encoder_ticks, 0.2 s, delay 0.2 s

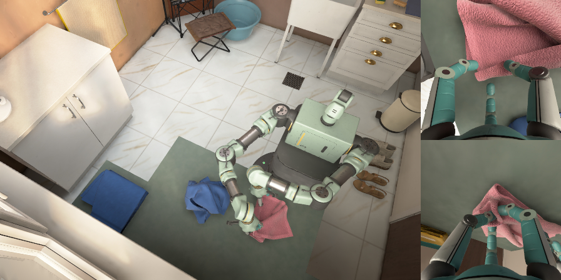R joints 85 28 -79 77 -117 102 17, 586 -105 846, 0 29 -96, -100 0 0, 14, tips 0 5 143, 15 11 144, -16 13 144. L joints 95 -17 -96 76 -127 126 69, 409 -125 839, 0 30 -96, 93 36 11, 54, tips 0 35 147, 30 -17 147, -30 -18 147. Torso joints 243. Base. Camera 903 -171 2183, -44 -23 -87, -47 88 0
3011,2365,1152,2929,715,3206,2242,14,0,5,143,15,11,144,-16,13,144,3130,1860,951,2909,598,3476,2836,54,0,35,147,30,-17,147,-30,-18,147,243,0,0,2048

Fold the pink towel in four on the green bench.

3011,2365,1152,2930,715,3206,2242,21,0,27,126,-15,-8,122,11,-6,124,3152,1862,959,2909,610,3488,2826,54,0,35,147,30,-18,147,-31,-17,147,243,0,0,2048
